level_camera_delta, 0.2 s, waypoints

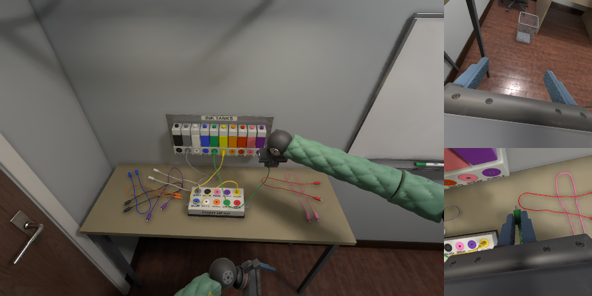R 202 654 657, 1 91 41, 100 -1 0, 12. L 181 861 250, 86 50 -4, -4 0 -100, 99. Base. Camera 1673, 0 65 76, 100 0 0

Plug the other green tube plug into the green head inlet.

R473481498491474500488 B500500500
